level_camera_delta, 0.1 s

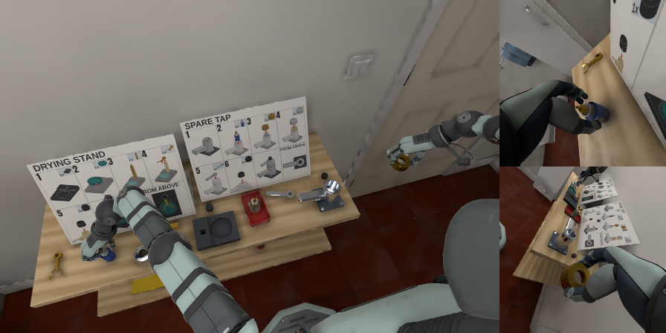R 451 723 500, -1 100 1, -98 -1 17, 44, tips 12 10 104, 20 65 106, 5 67 105, -8 36 47. L -476 852 273, 0 100 -1, 82 0 57, 44, tips 13 -11 105, 20 -68 105, 5 -68 105, -8 -34 55. Base. Camera 909, -2 83 56, 100 3 0

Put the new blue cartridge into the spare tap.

R500500500500500500485t502523496i500490498m500488497r500500500 L499500500500500500492t500494500i500505500m500505500r500500500
